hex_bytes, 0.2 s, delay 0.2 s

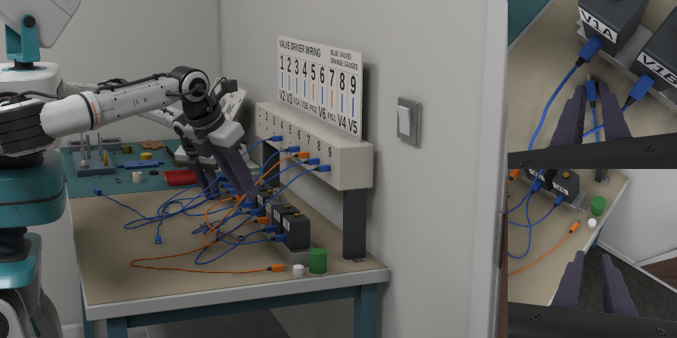R -22 406 1444, 39 86 32, 64 0 -77, 23. L -132 608 2131, 22 88 41, 89 0 -46, 20. Base. Camera 626, 0 24 97, 100 2 0

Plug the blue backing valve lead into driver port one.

800800800800800800D23800800800800800800FFF800800800
